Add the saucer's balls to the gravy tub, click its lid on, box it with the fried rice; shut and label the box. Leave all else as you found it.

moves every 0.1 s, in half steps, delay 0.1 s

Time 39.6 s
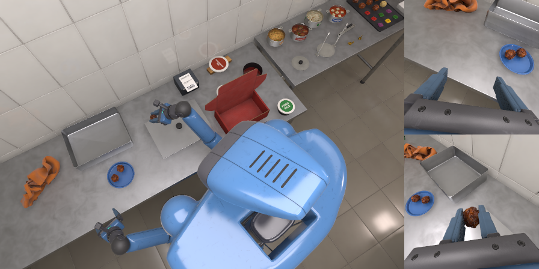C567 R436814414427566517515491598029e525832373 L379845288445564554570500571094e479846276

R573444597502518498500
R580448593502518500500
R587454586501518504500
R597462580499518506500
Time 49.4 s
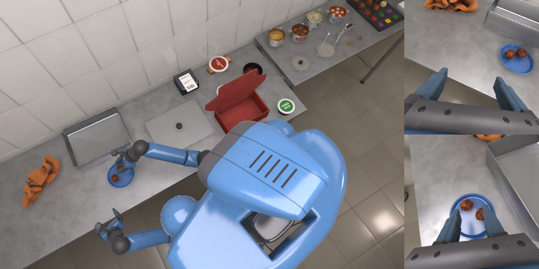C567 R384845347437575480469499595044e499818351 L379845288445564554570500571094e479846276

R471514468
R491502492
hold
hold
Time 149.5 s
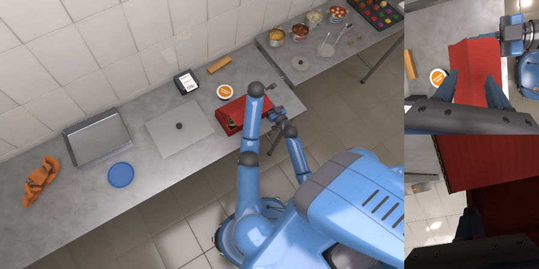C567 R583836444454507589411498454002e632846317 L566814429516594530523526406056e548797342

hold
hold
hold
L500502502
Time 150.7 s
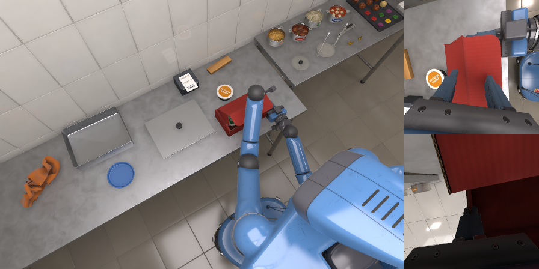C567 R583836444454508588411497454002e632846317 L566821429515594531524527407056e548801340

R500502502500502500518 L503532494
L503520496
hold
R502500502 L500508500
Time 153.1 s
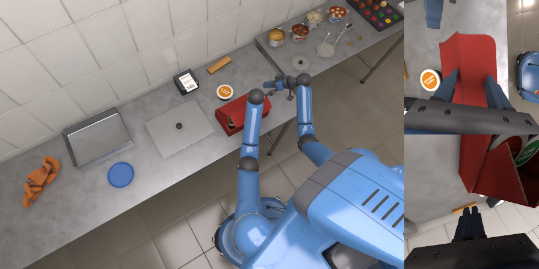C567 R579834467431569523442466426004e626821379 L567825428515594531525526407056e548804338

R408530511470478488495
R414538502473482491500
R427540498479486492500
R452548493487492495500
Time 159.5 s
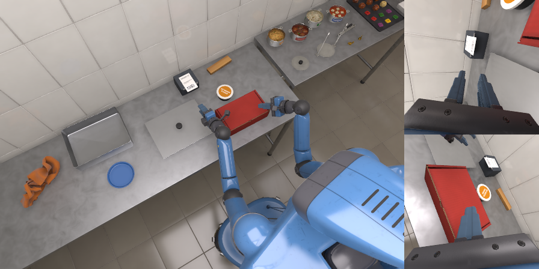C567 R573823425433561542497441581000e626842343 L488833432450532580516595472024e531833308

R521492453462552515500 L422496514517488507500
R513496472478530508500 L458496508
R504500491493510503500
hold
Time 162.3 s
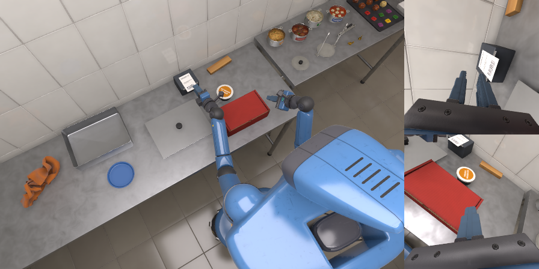C567 R584822438444564552530457585000e626843355 L487833463452524584512597480024e526831335

hold
hold
hold
L500504498
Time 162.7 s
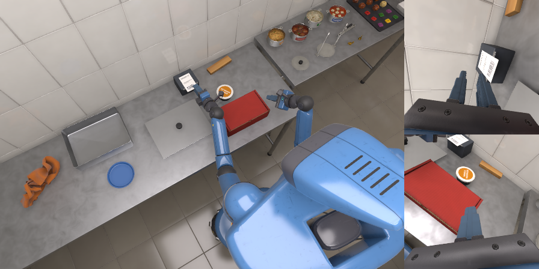C567 R584822439444564552530457585000e626843355 L487833463452524584512597479024e526831336

L500532500
L497560504
L491564513
L488552522
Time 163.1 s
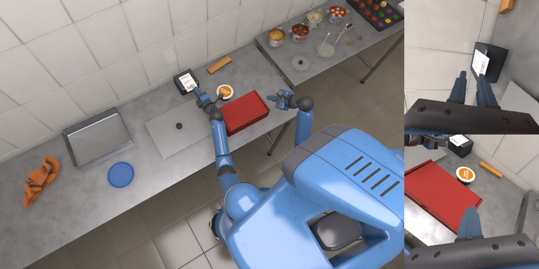C567 R584822439444564552530457585000e626843355 L486843465452524584512597479024e526831336

L485538524
L485528524
L488518522
L488506520
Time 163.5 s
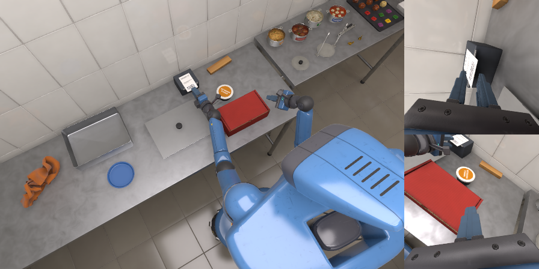C567 R584822439444564552530457585000e626843355 L483850470452524584512597479024e524827342

L488500520
L488500518
L494498511
L499498504
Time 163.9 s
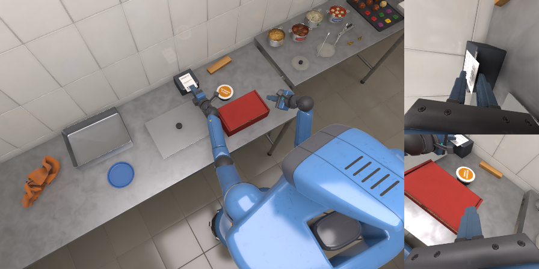C567 R584822439444564552530457585000e626843355 L481850474452524584512597479024e522823346

hold
L500500498500500500496
hold
hold
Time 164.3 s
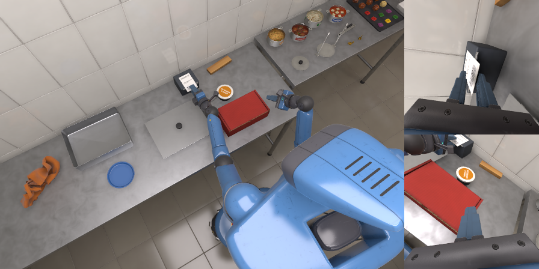C567 R584822439444564552530457585000e626843355 L481850474452524584512597479024e522823346

hold
L502498500500500500496
hold
L500498500500500500496
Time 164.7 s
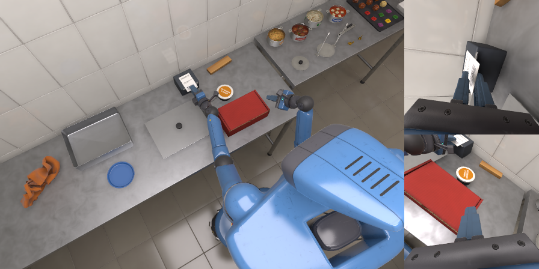C567 R584822439444564552530457585000e626843355 L481850474452524584512597479016e523823346

hold
L500500500500500500497
hold
L500500500500500500497
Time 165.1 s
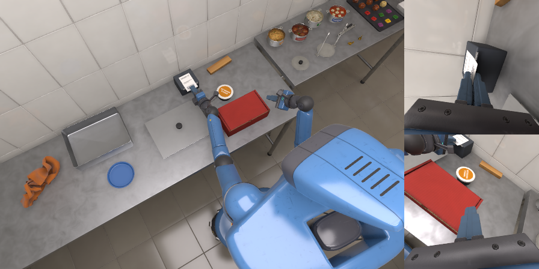C567 R584822439444564552530457585000e626843355 L481850474452524584512597479007e523823347

hold
hold
L500502498
hold
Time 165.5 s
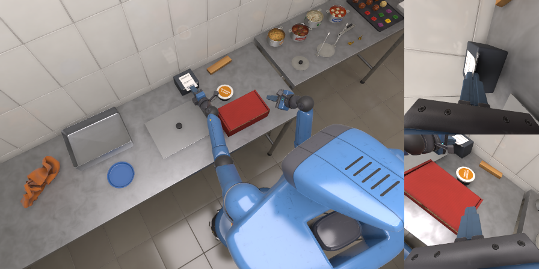C567 R584822439444564552530457585000e626843355 L481850474452524584512597480001e522823347

hold
hold
R497502495495502503500 L501486496
R496506491493506505500 L503472494
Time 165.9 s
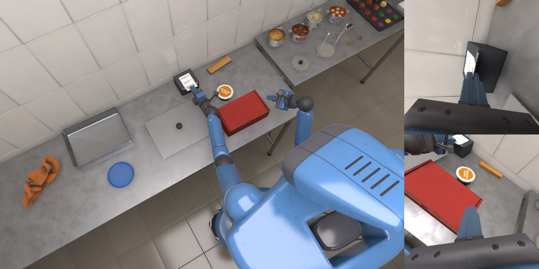C567 R584823439444565552531458586000e626843355 L481849474452524584512597479000e523823346

R496508489491508506500 L505460493
R494506489491506506500 L505450495
R494506491491506506500 L503438494
R496508491491508506500 L507430493500504500500
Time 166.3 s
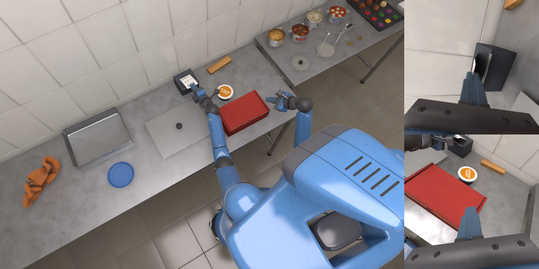C567 R583824436443566550537466586000e626844353 L482839472452524584512597479000e523825344

R496508491491508506500 L527440485496516501500
R494508491493506507500 L552460475493532503500
R494506491493506507500 L571478469491544502500
R494506489491506506500 L580488464491552502500
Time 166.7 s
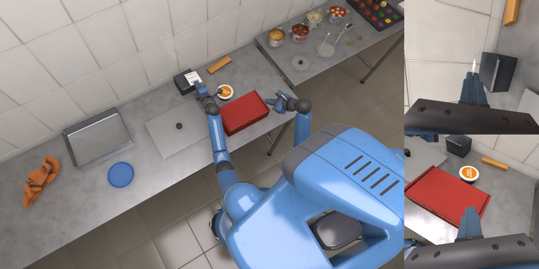C567 R581826435443566549543474586000e626844351 L492829467470528591506596473000e523830337

R494508489491506506500 L585494461491556502500
R496508491491508506500 L587496460489556502500
R495508493491508506500 L589496460489556504500
R494508491491506506500 L588496458489556504500
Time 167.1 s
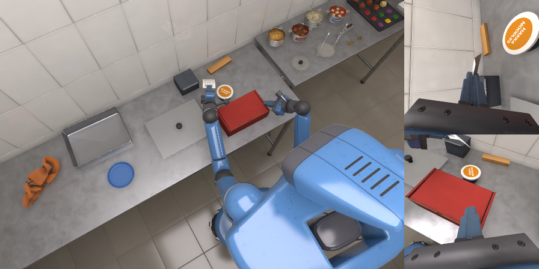C567 R580828433442566547549482585000e627845349 L511828459508535593491594466000e523834330

R494508491491506506500 L586496455489556502500
R496506491491506506500 L586496453489556502500
R496508491491506506500 L584498453489556502500
R494508491491506506500 L582498453489556502500
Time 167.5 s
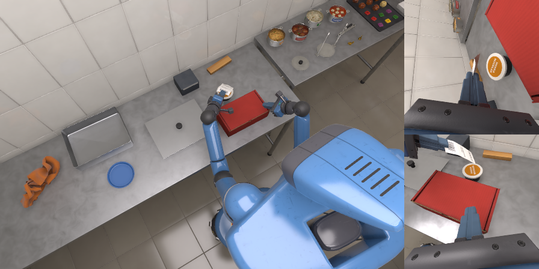C567 R579830431441567545554491584000e627845347 L530827448544542579474591467000e522834331

R494508491493506507500 L582498453487556502500
R496506491493506507500 L581496450487556502500
R495506493493506505500 L575498451489552504500
R497504493493506503500 L565498457489544502500
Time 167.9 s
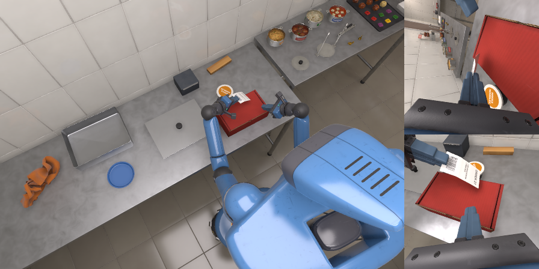C567 R578831429440567544558498581000e627845345 L548826437571548552460588474000e522831336

R499502496 L537498477492526500500
R498500498500500502500 L512500492
R498500500
L498500500500500500500
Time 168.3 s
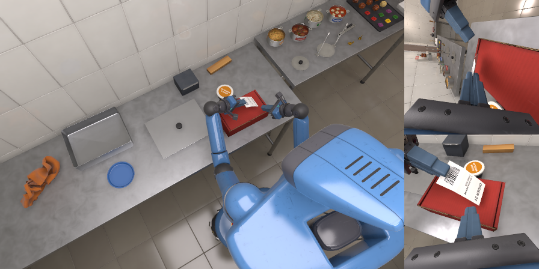C567 R577832428440567544559500581000e627845344 L553826434576550542457587476000e522829338

hold
L500502502
L496514501
L492526500
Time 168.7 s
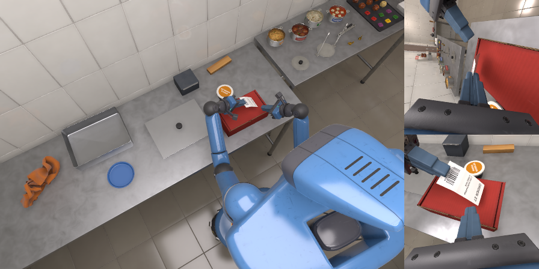C567 R577832428440567544559500581000e627845344 L552827434576550542456587476000e522829338

L488530498
L487530495
L485530493
L483526491
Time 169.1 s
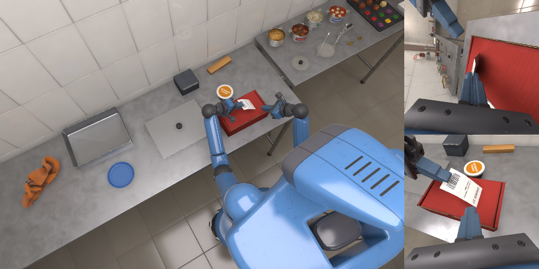C567 R577832428440567544559500581000e627845344 L549834434576550542457587476000e521831336

L483526491
L485530491
L487530493
L489530494
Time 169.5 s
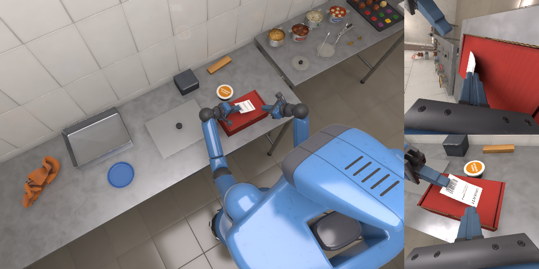C567 R577832428440567544559500581000e627845344 L546840432576550542457587476000e521833333

L491530494
L493528495500500502508
L494516497
L496502497500500500513
